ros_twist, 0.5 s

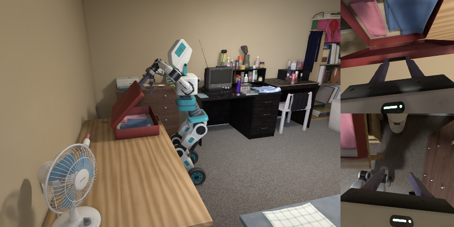R 397 -266 191, 7 0 -100, 2 -100 0, 88. L 484 217 391, 70 10 -71, -15 99 0, 60. Base. Camera 361 2124 783, -7 -94 -34, -100 8 -2

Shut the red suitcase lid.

right_twist: {linear: {x: 0.000, y: 0.000, z: 0.000}, angular: {x: 0.00, y: 0.00, z: 0.00}}
right_gripper: {position: 0.088}
left_twist: {linear: {x: -0.014, y: -0.003, z: -0.021}, angular: {x: 0.01, y: -0.05, z: 0.00}}
left_gripper: {position: 0.054}
cmd_vel: {linear: {x: 0.000, y: 0.000}, angular: {z: 0.000}}
